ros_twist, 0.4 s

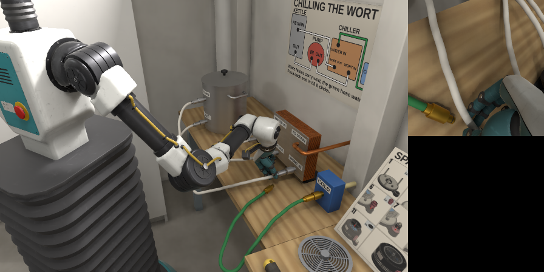R 426 -488 48, 8 -52 -85, 48 77 -42, 9, tips 15 32 126, 25 56 127, 6 55 128, -10 40 66, -21 39 60. Base. Camera -411 -723 726, 73 45 -51, 50 -87 -5

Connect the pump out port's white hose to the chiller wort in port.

twist: {linear: {x: 0.020, y: -0.018, z: 0.013}, angular: {x: 0.00, y: 0.00, z: 0.00}}
gripper: {position: 0.000}
thumb: {thumb_x: 0.011, thumb_y: 0.079, thumb_z: -0.041}
index: {index_x: -0.011, index_y: -0.036, index_z: -0.019}
middle: {middle_x: -0.004, middle_y: -0.035, middle_z: -0.026}
ring: {ring_x: 0.000, ring_y: 0.000, ring_z: -0.008}
little: {little_x: 0.002, little_y: 0.000, little_z: -0.006}
cmd_vel: {linear: {x: 0.000, y: 0.000}, angular: {z: 0.000}}
